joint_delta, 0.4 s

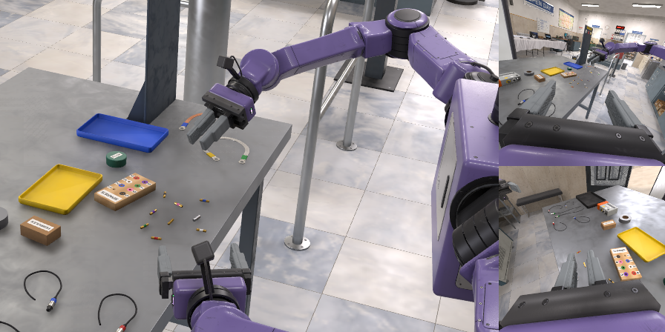R joints 108 64 63 103 142 34 -76, 584 -164 159, 41 79 -45, 90 -44 5, 22. L joints 127 94 43 109 13 -62 99, 481 279 197, 35 -93 -7, -93 -36 1, 94. Torso joints 721. Camera 285 1258 894, 12 -87 -48, -98 -18 9

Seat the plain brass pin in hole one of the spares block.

R274336627270532654260500 L491501510501500499501500
